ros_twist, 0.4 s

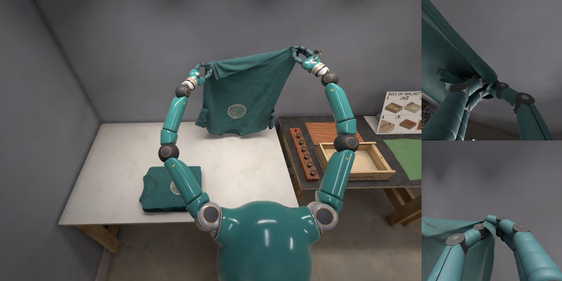R 775 -208 678, 85 50 17, 47 -86 19, 0, tips 0 -6 144, 12 -3 144, -12 5 147. L 781 227 590, 85 -52 8, 33 65 69, 0, tips 0 5 146, 12 -5 147, -12 -6 148. Base. Camera -263 222 1201, 65 0 -76, -1 -100 -1

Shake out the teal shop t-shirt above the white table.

right_twist: {linear: {x: -0.063, y: 0.001, z: -0.135}, angular: {x: -0.35, y: 0.08, z: 0.20}}
right_gripper: {position: 0.000}
right_thumb: {thumb_x: 0.000, thumb_y: 0.000, thumb_z: 0.000}
right_index: {index_x: 0.000, index_y: 0.000, index_z: 0.000}
right_middle: {middle_x: 0.000, middle_y: 0.000, middle_z: 0.000}
left_twist: {linear: {x: -0.057, y: -0.001, z: -0.135}, angular: {x: 0.44, y: 0.03, z: -0.14}}
left_gripper: {position: 0.000}
left_thumb: {thumb_x: 0.000, thumb_y: 0.000, thumb_z: 0.000}
left_index: {index_x: 0.000, index_y: 0.000, index_z: 0.000}
left_middle: {middle_x: 0.000, middle_y: 0.000, middle_z: 0.000}
cmd_vel: {linear: {x: 0.000, y: 0.000}, angular: {z: 0.000}}
